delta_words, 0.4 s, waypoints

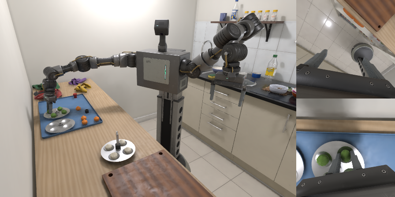R -736 610 1190, -14 98 -15, -72 0 69, 29. L 346 322 732, 0 100 0, -82 0 57, 110. Base. Camera 643, 0 39 92, 100 0 0

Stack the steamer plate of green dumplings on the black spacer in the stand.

R up 4 tipaway 0 open 15 L right 0
